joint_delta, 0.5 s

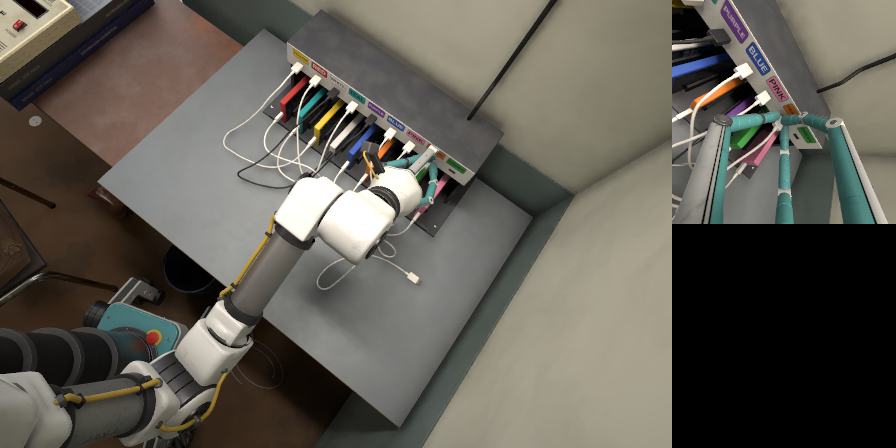R joints 3 14 23 111 9 -61 64, 590 -563 159, 79 -30 -53, -7 -90 42, 6, tips 0 -14 199, 1 1 195, -11 7 199. Torso joints 465. Base. Camera 180 -464 841, 32 3 -95, 33 -94 8

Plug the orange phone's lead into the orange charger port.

R449446522477511717458494t500509497i500500500m511487494 B500500500
